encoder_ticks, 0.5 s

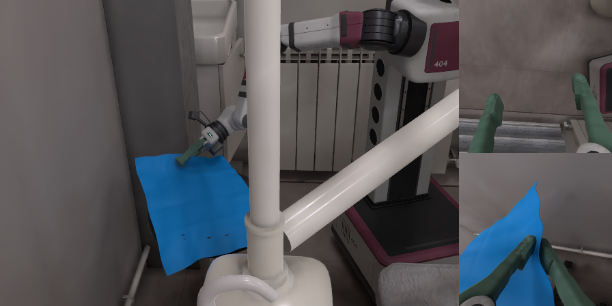R joints -61 62 81 125 40 -147, -19 -742 571, 36 -86 -36, -68 1 -73, 1. L joints 31 66 74 62 -112 -7, 411 569 704, 0 0 -100, 0 -100 0, 100. Torso joints 474. Camera 1366 -892 1446, -83 18 -52, 23 97 -4
1356,2749,2968,3468,2507,370,1,2396,2802,2886,2750,772,1974,100,474

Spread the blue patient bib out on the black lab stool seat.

1357,2747,2966,3462,2506,378,1,2396,2802,2886,2750,772,1974,100,474
